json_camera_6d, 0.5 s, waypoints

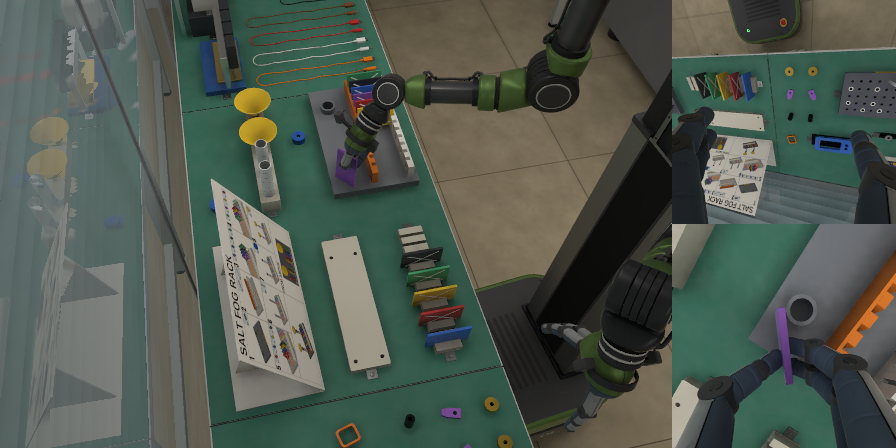R 40 -154 1542, -16 44 88, 63 -64 44, 0, tips 0 -8 144, 12 9 146, -12 9 146. L 356 236 960, -18 36 92, 5 93 -35, 126, tips 0 75 145, 12 -74 147, -12 -74 147. Base. Camera 1299, 0 -56 -83
{"right": {"position": [0.040, -0.154, 1.542], "rotation": [-0.757, -0.630, 0.176, 0.633, -0.639, 0.436], "gripper": 0.000, "thumb": [0.000, -0.008, 0.144], "index": [0.012, 0.009, 0.146], "middle": [-0.012, 0.009, 0.146]}, "left": {"position": [0.356, 0.236, 0.960], "rotation": [0.983, 0.016, 0.184, 0.051, 0.934, -0.353], "gripper": 0.126, "thumb": [0.000, 0.075, 0.145], "index": [0.012, -0.074, 0.147], "middle": [-0.012, -0.074, 0.147]}, "base": [0.000, 0.000, 0.000]}

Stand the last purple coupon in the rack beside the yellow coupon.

{"right": {"position": [0.045, -0.194, 1.493], "rotation": [-0.689, -0.666, 0.284, 0.706, -0.528, 0.472], "gripper": 0.000, "thumb": [0.000, 0.019, 0.127], "index": [0.012, -0.015, 0.133], "middle": [-0.012, -0.016, 0.133]}, "left": {"position": [0.356, 0.236, 0.960], "rotation": [0.983, 0.015, 0.184, 0.051, 0.935, -0.352], "gripper": 0.126, "thumb": [0.000, 0.075, 0.145], "index": [0.012, -0.074, 0.147], "middle": [-0.012, -0.074, 0.147]}, "base": [0.000, 0.000, 0.000]}
